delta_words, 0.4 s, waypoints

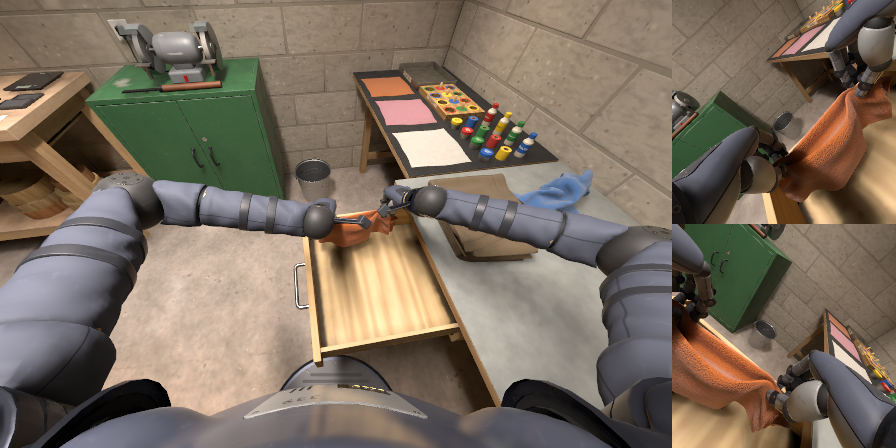R 163 544 463, -4 99 14, -27 -14 95, 0, tips 31 41 123, 24 59 127, 5 48 123, -12 47 121, -27 86 110. L -19 547 416, 0 99 14, -4 14 -99, 3, tips 10 -55 119, 22 -72 125, 4 -75 125, -13 -70 121, -27 -72 110. Base. Head 0 53. Camera 1366, 0 80 61, 100 0 0

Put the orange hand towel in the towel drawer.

R right 17 down 106 near 90 tipaway 4 tipleft 1t489530485i495475490m500495497r500501500l500500500 L right 18 down 107 near 89 tipaway 5 close 3t509481488i498513497m500510497r500500500l500499500 B500500500 E500500
